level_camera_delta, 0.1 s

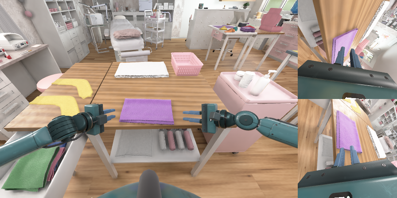R 167 400 358, -76 43 50, -2 -77 64, 18. L -168 398 370, 40 51 76, -2 -83 56, 18. Base. Head 0 40. Camera 1280, 0 64 77, 100 0 0

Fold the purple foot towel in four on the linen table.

R503489499500500500500 L499494499 B500500500
